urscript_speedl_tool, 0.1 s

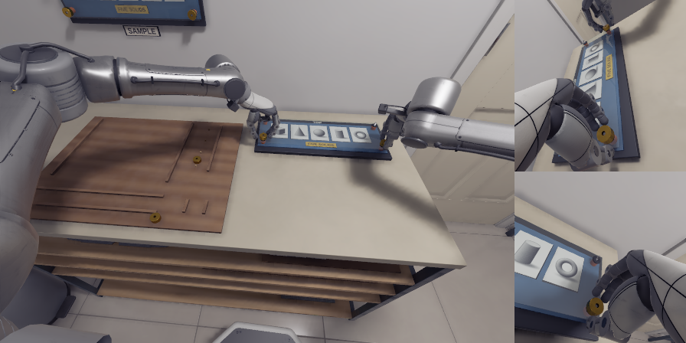R 405 460 536, 1 100 -1, 37 1 93, 29, tips 15 28 134, 26 73 135, 7 73 135, -11 44 71. L 17 460 573, -1 100 -1, -95 -1 -30, 30, tips 15 -28 134, 25 -74 135, 6 -74 135, -11 -44 71. Base. Camera 509, 0 75 67, 100 0 0

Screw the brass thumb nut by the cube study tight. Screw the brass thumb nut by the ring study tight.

speedl(in_tool([-0.007, -0.003, 0.001, -0.03, 0.01, -1.36]), a=5) # right
rq_move(184) # right
set_thumb([0.000, 0.000, 0.000]) # right
set_index([0.000, 0.000, 0.000]) # right
set_middle([0.000, 0.000, 0.000]) # right
set_ring([0.000, 0.000, 0.000]) # right
speedl(in_tool([0.012, 0.002, 0.001, -0.01, 0.00, -1.32]), a=5) # left
rq_move(181) # left
set_thumb([0.000, 0.000, 0.000]) # left
set_index([0.000, 0.000, 0.000]) # left
set_middle([0.000, 0.000, 0.000]) # left
set_ring([0.000, 0.000, 0.000]) # left
set_base([0.000, 0.000, 0.00])
